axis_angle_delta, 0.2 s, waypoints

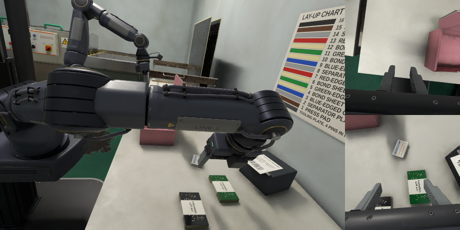R 590 -345 101, 1 51 -86, 100 -2 -1, 84. L 410 221 152, 19 -17 -97, 0 -99 17, 30. Base. Camera 359 -726 392, 20 90 -37, 98 -16 14

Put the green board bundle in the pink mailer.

right position: 1.3 0.1 -2.1; rotation: -0.86 -0.31 0.40 0.8
left position: -0.2 0.5 0.2; rotation: -0.27 0.86 -0.44 1.0
base: 0.0 0.0 0.0
